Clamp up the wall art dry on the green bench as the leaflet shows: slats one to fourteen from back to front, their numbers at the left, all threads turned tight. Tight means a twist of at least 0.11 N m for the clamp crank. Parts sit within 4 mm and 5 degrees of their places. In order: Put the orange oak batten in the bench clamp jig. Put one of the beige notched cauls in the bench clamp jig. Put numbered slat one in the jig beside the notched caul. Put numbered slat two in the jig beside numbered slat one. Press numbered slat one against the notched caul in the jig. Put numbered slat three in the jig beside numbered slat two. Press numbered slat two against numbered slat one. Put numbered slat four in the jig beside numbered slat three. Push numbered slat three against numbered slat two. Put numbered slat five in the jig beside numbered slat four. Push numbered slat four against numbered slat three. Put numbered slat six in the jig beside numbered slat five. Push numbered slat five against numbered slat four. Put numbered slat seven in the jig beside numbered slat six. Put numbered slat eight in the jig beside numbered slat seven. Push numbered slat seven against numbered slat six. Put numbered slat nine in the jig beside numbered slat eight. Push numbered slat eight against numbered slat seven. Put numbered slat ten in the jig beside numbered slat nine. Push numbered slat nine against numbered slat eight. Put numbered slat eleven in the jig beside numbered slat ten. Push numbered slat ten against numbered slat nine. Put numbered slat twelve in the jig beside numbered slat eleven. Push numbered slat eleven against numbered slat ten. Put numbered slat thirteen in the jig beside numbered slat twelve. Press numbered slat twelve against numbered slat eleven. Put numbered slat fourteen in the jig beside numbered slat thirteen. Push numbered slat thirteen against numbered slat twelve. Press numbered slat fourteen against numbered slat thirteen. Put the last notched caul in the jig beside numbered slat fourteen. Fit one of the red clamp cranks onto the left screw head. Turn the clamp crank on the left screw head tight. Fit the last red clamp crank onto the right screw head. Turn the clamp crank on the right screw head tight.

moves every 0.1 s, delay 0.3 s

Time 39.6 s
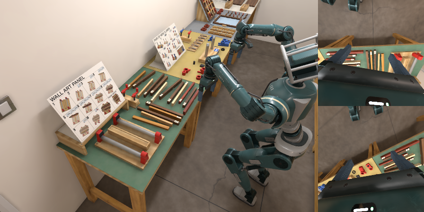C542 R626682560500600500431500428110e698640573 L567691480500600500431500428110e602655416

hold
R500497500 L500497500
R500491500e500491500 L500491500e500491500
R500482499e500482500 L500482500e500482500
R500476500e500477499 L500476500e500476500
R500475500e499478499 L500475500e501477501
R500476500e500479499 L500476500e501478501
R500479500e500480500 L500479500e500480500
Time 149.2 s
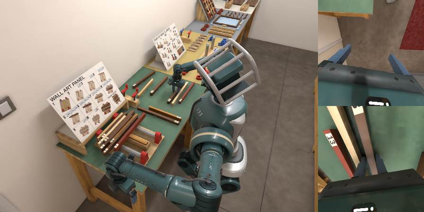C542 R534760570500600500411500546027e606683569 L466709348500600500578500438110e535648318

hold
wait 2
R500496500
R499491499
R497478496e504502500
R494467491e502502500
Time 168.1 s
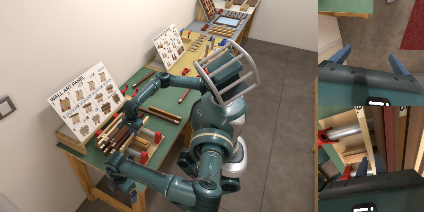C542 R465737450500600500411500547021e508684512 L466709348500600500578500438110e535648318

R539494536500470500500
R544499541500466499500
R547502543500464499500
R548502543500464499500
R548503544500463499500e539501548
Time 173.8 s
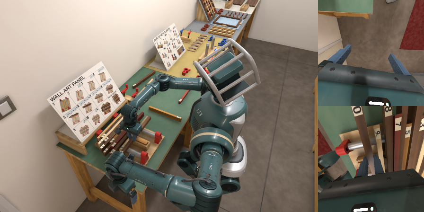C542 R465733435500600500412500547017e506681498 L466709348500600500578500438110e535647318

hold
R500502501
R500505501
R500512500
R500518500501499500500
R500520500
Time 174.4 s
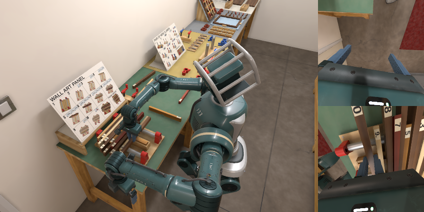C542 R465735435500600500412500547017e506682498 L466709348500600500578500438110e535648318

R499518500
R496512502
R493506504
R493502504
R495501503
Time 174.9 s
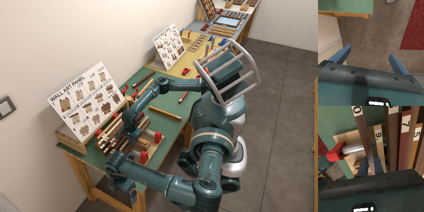C542 R464744435500600501411500546017e506686497 L466709348500600500578500438110e535648318

hold
hold
hold
R500501500500501500510
R500501500500501500507
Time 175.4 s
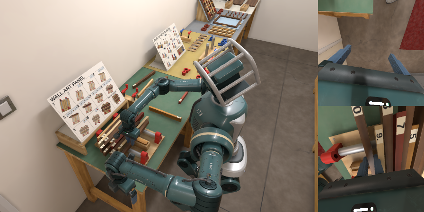C542 R462744436500600500411500546017e506687497 L466709348500600500578500438110e535648318

hold
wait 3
R500499500
R501496500
R501485499
R501475500
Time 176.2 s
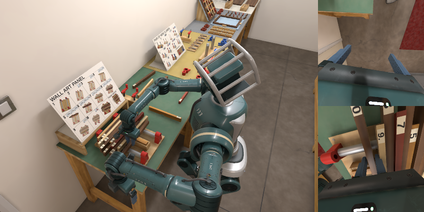C542 R462744436500600500412500547024e506687497 L466709348500600500578500438110e535648318

R501476501500499500500
R503483506500496500500
R512486516500490500500
R523488529500483500512
R533494541500475500500
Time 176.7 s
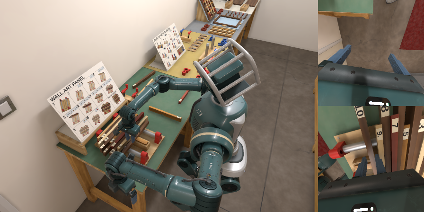C542 R463735437500600500411500546024e506682499 L466709348500600500578500438110e535648318

R540501547500470499500
R543504550500468499500
R543503551500468499500
R543502551501468499500
R543501551501468499500
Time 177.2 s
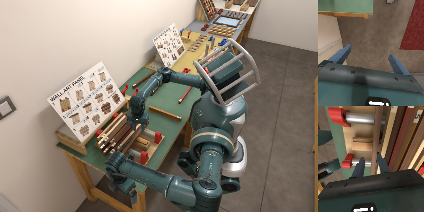C542 R477732455499600500400499507036e512681526 L466709348500600500578500438110e535648318

R543502551500468499500
R543504550500469499500
R542511549501468499500
R540518547501469499500
R537523544501470498500
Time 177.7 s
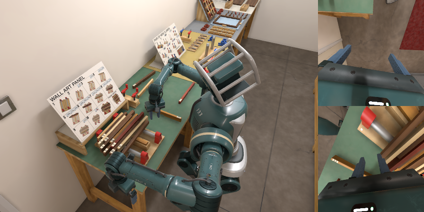C542 R500733483499600500413499451036e533683554 L466709348500600500578500438110e535648318

R533523538500474499500
R522517525500482499500
R512509514500490499500
R504503505
R501501502501499500500
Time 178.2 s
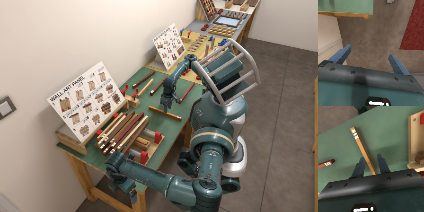C542 R519742505499600500449499414036e561687569 L466709348500600500578500438110e535648318

hold
hold
hold
R494505503
R486511507
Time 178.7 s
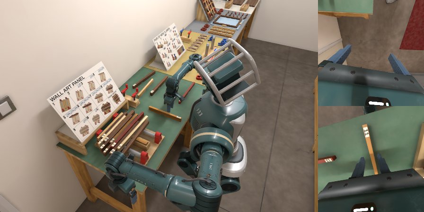C542 R520744507500600501454500411036e563688569 L466709348500600500578500438110e535648318

R478520511e495504499
R475527513499500500500e493507497
R483529510e494507497
R493526504e497509498
R498516501e498506498
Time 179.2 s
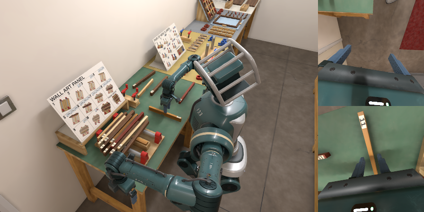C542 R512751511500600500454500411036e561690568 L466709348500600500578500438110e535647318

R500508500
R500503500
hold
hold
R500500500500500500464
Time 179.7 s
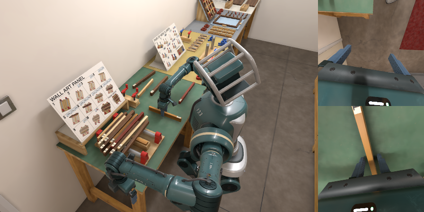C542 R510760512500600500454500411036e560692568 L466709348500600500578500438110e535647318

hold
hold
hold
hold
hold
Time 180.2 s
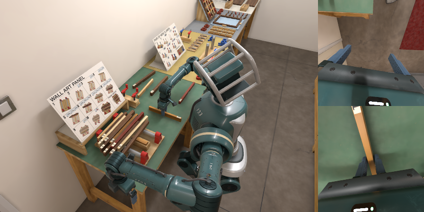C542 R510760512500600500454500411014e560692568 L466709348500600500578500438110e535647318

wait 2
R500495500
R500489499500501500500
R498475496500503500500
R495462490500507500500
R488454478500516500500
R481454467500525499500
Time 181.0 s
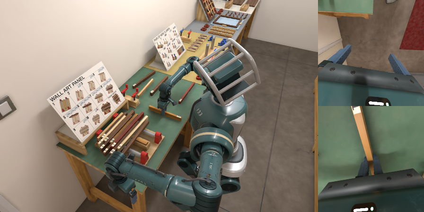C542 R510756512500600499453500412013e560691568 L466709348500600500578500438110e535647318

R477455459501531499500e450481477 Le501500500
R475460454501534500500e449480471
R473470449500535501500e450483465
R470483445499535500500e451488458
R468493442500535500500e452492450
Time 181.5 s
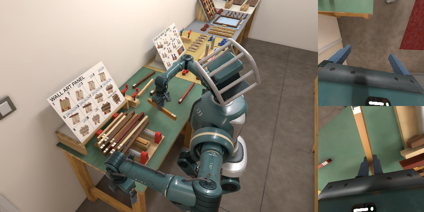C542 R502733497500600501422501437013e539682558 L466709348500600500578500438110e535647318

R468499440500535501500e457494446
R468505440500535501500
R468510442500534501500
R470515446500533501500
R474518453499529501500
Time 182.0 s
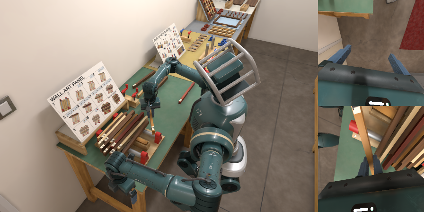C542 R486726466501600501400501497013e515678531 L466709348500600500578500438110e535647318

R481514467499520501500
R489508483500511502500
R495504494500505501500
hold
hold
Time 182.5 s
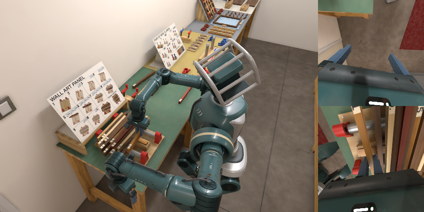C542 R474733442501600500410501544013e507680509 L466709348500600500578500438110e535647318

hold
R500500500
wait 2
R500502500
R500505500
R501512501499500501500
R501518501
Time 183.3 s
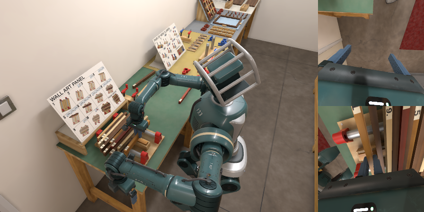C542 R473734442500600500411500546013e507681508 L466709348500600500578500438110e535647318

R500521501
R499518500
R496512502
R493506504
R493503504
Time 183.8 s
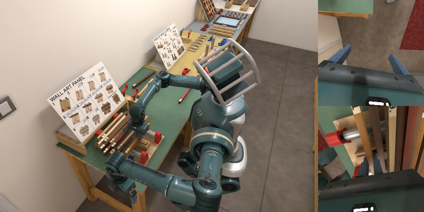C542 R473742442500600499411500546013e507685509 L466709348500600500578500438110e535647318

R495501503
R497500501
hold
hold
hold
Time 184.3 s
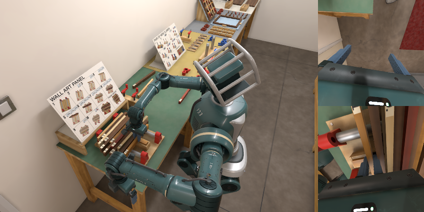C542 R470744443500600499411500546013e507686509 L466709348500600500578500438110e535647318

R500501500500500500510
R500501500500500500507
hold
hold
hold
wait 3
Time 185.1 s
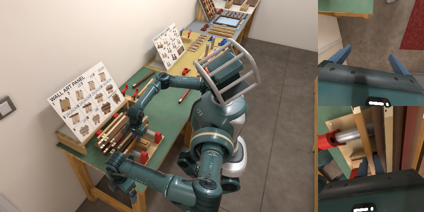C542 R470744443500600500411500546020e507686509 L466709348500600500578500438110e535647318

R500499500
R501496500
R501485499
R501475500
R500475502
R499481508
R501485523500501500500
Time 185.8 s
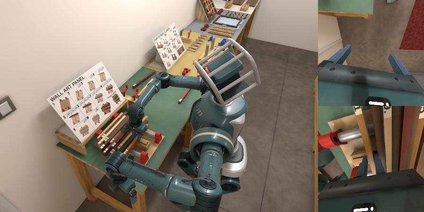C542 R471739443500600500411500546020e507683509 L466709348500600500578500438110e535647318

R503487540500501500519
R505493555500502500500
R505500563
R506504567500502499500
R506504567
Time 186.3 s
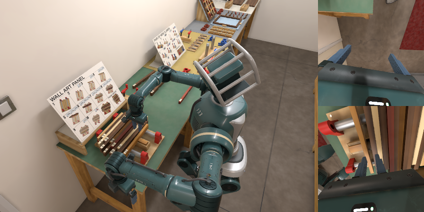C542 R471731459499600499412500548034e511679523 L466709348500600500578500438110e535647318

R506503566501502499500
R506502566501502500500
R506501568500502500500
R506500568500502500500
R506500567
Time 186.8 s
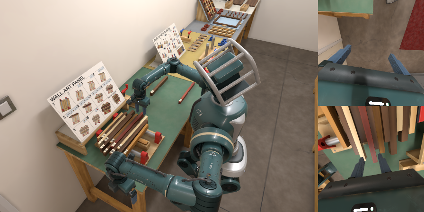C542 R474733494499600500414500551039e527681548 L466709348500600500578500438110e535647318

R505500566501502499500
R505500567e530499518
R506500567500502500500e527498515
R506501568500502500500e527500513
R506503566501502500500e521500509
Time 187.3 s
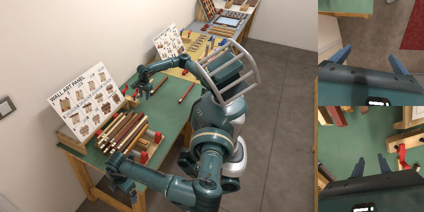C542 R477733530500600500415500553039e545682562 L466709348500600500578500438110e535647318

R506507565501502500500
R505510565501502500500
R506516564501502500500
R506518563501502500500
R505518559
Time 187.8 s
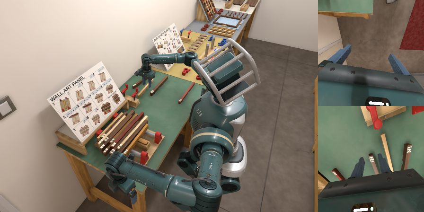C542 R480735566500600499417500556039e555683567 L466709348500600500578500438110e535648318

R504516552500501500500
R502511535
R501506519501501501500
R499502507
hold
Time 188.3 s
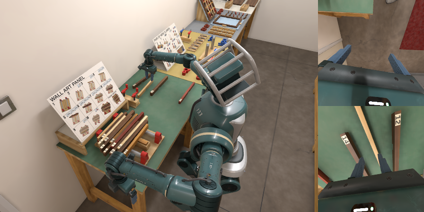C542 R482744594500600499419501559039e551686565 L466709348500600500578500438110e535647318

hold
hold
R500500500
hold
hold
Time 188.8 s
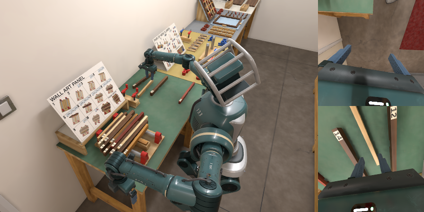C542 R482744596499600500419500559039e551686565 L466709348500600500578500438110e535647318

R499500500
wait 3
B505500500
B517499500
B533499501
B544499501
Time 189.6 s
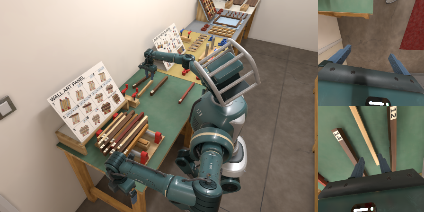C542 R482744596499600500419499559039e550686565 L466709348500600500578500438110e534647318

B546499500
B538500500
B523500500
R501499500500500500500
hold
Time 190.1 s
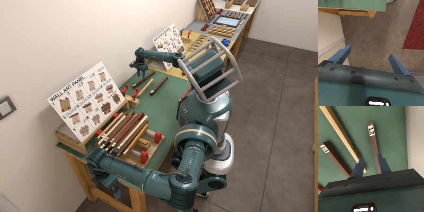C542 R461745601500600500419500559039e530686570 L446709353501600500578500438110e515647323

hold
hold
hold
hold
R504505504
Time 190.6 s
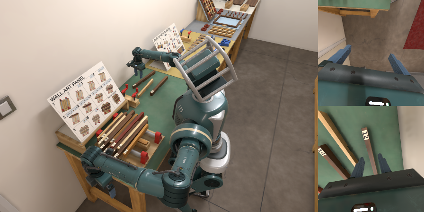C542 R460744602500600500419500559039e528686570 L444709353500600500578500438110e513647323

R507511507
R511521511
R511528512500499500500
R508528509
R503523503
R500514500
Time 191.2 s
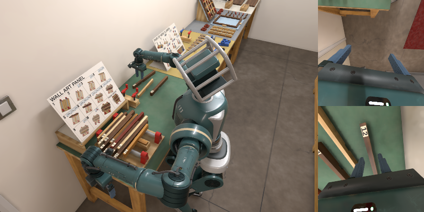C542 R463751605500600500419500559039e530689571 L444709353500600500578500438110e513647323

R500507500
R500502500
hold
R500500500500500500461
hold
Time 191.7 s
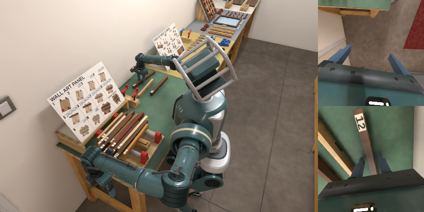C542 R464759607500600500419500558039e529692570 L444709353500600500578500438110e513647323

hold
hold
hold
hold
hold
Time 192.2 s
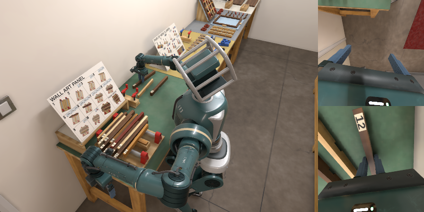C542 R464759607500600500419500558017e529692570 L444709353500600500578500438110e513647323

hold
hold
hold
R501500499
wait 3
R500496500
R500490499
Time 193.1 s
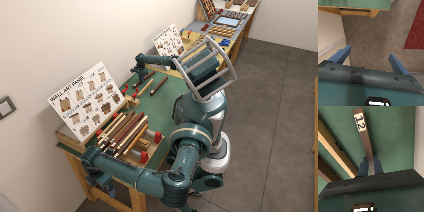C542 R465759606500600500419500558016e530692570 L444709353500600500578500438110e513647323

R500477497
R500464493
R501455482
R501451470500499499500
R502451462
R502452457500498499500
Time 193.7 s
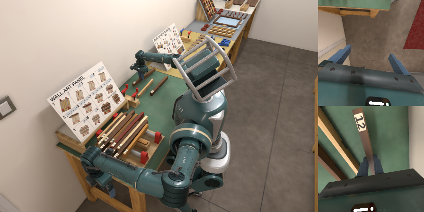C542 R465748604499600500419500558016e534687573 L444709353500600500578500438110e513647323

R503459453
R503466449499499500500
R504479443499499500500
R504491437499498499500e501496500
R504498434499498499500e494495498
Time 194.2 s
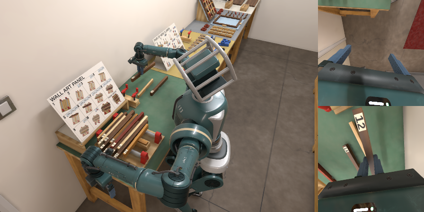C542 R466724582500600501417499556016e541680575 L444709353500600500578500438110e513647323

R503500434
R504501432499498500500
R504500433
R504500433499498500500
R504500433
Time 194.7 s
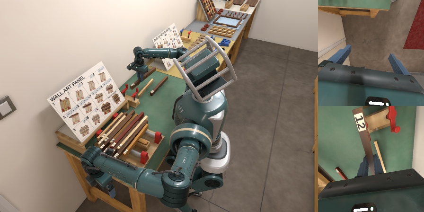C542 R469720550500600501416499554016e538679574 L444709353500600500578500438110e513648323

R504501432499498499500e465493483
R504500433
R504500435500499500500
R504500433500498500500
R504500434
